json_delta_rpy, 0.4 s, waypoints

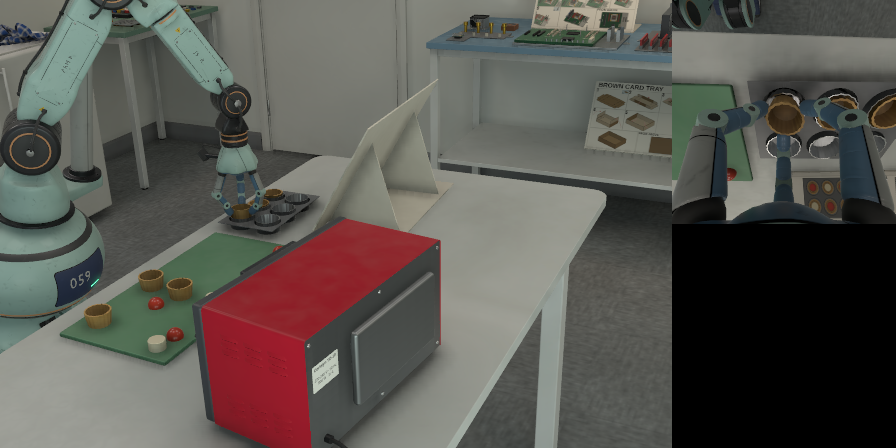R 286 267 797, 0 0 -100, 51 86 0, 41, tips 0 -29 146, 26 14 146, -25 14 146. Base. Camera 1295 -1247 1520, -42 82 -40, 90 43 -5

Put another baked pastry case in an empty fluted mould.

{"arm": {"position": {"x": -0.2, "y": -0.1, "z": -6.1}, "rotation": {"roll": 0.1, "pitch": -0.1, "yaw": 0.0}, "grip": 0.34, "thumb": {"thumb_x": 0.0, "thumb_y": -4.4, "thumb_z": 0.2}, "index": {"index_x": 4.0, "index_y": 2.3, "index_z": 0.3}, "middle": {"middle_x": -3.9, "middle_y": 2.3, "middle_z": 0.2}}, "base": {"forward": -0.2, "left": 0.1, "turn_left": 0.0}}
